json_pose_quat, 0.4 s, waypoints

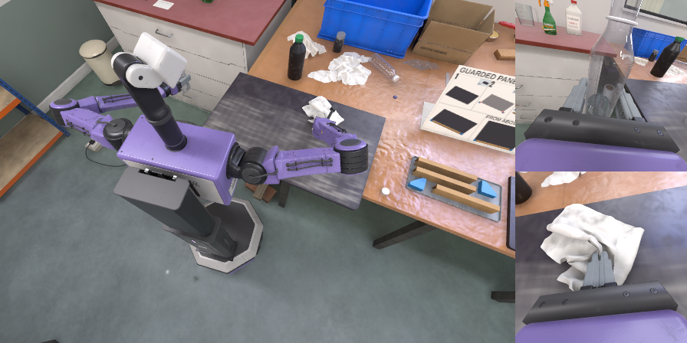R 534 -461 854, 74 -7 -66, -11 -99 -1, 3. L 566 284 963, 94 -31 -14, -32 -95 0, 50. Base. Camera -270 -372 1823, 42 15 -90, 27 -96 -4
{"right": {"position": [0.534, -0.461, 0.854], "rotation": [0.017, 0.911, -0.053, 0.409], "gripper": 0.003}, "left": {"position": [0.566, 0.284, 0.963], "rotation": [0.104, 0.745, -0.122, 0.648], "gripper": 0.050}, "base": [0.000, 0.000, 0.000]}

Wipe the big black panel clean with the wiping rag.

{"right": {"position": [0.507, -0.616, 0.850], "rotation": [0.090, 0.889, -0.196, 0.405], "gripper": 0.000}, "left": {"position": [0.567, 0.283, 0.963], "rotation": [0.103, 0.746, -0.122, 0.647], "gripper": 0.044}, "base": [0.000, 0.000, 0.001]}
